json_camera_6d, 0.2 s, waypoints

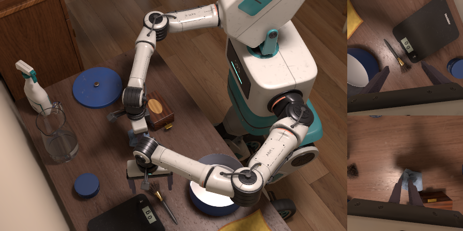R -123 81 1719, 2 54 84, -28 -80 52, 20. L -72 240 1560, 3 55 84, -100 9 -3, 108. Base. Camera 1523, -3 -55 -84
{"right": {"position": [-0.123, 0.081, 1.719], "rotation": [-0.958, 0.253, -0.134, -0.285, -0.803, 0.523], "gripper": 0.020}, "left": {"position": [-0.072, 0.240, 1.560], "rotation": [0.096, 0.831, -0.548, -0.995, 0.094, -0.032], "gripper": 0.108}, "base": [0.000, 0.000, 0.000]}

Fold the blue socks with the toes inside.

{"right": {"position": [-0.123, 0.083, 1.717], "rotation": [-0.958, 0.253, -0.134, -0.285, -0.803, 0.524], "gripper": 0.024}, "left": {"position": [-0.073, 0.240, 1.560], "rotation": [0.096, 0.831, -0.548, -0.995, 0.094, -0.032], "gripper": 0.108}, "base": [0.000, 0.000, 0.000]}
